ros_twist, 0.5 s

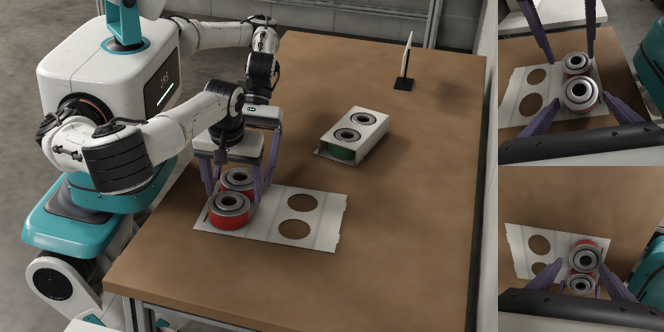R 321 -95 71, 1 25 -97, -100 1 -1, 91. L 311 15 31, 0 -65 -76, -100 1 0, 106. Base. Camera 603 -1158 872, -19 81 -56, 97 23 1

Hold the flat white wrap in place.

right_twist: {linear: {x: 0.217, y: 0.057, z: 0.012}, angular: {x: -0.22, y: 0.00, z: 0.12}}
right_gripper: {position: 0.029}
left_twist: {linear: {x: 0.001, y: 0.057, z: -0.005}, angular: {x: -0.28, y: 0.00, z: 0.00}}
left_gripper: {position: 0.075}
cmd_vel: {linear: {x: 0.000, y: 0.000}, angular: {z: 0.000}}
